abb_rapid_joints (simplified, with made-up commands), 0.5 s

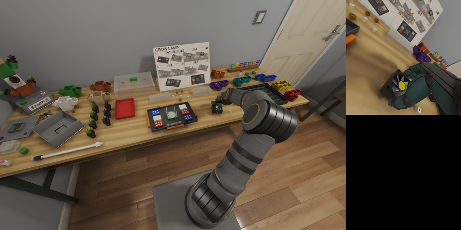R joints 64 32 33 97 -16 20 -4, 501 -288 32, 0 1 -100, 92 -38 0, 55, tips 13 6 105, 17 73 106, 3 74 106. Torso joints 452. Base. Camera 16 137 603, 65 -18 -74, -26 -96 0
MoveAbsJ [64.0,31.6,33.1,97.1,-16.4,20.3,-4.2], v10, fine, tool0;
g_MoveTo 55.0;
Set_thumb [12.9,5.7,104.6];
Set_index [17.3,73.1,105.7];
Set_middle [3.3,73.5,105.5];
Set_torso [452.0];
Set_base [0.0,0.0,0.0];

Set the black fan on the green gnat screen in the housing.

MoveAbsJ [66.8,19.2,42.0,97.1,-8.6,32.2,-7.1], v300, fine, tool0;
g_MoveTo 40.1;
Set_thumb [13.8,22.9,103.5];
Set_index [16.9,62.0,105.4];
Set_middle [3.5,66.7,105.0];
Set_base [0.1,0.0,0.0];
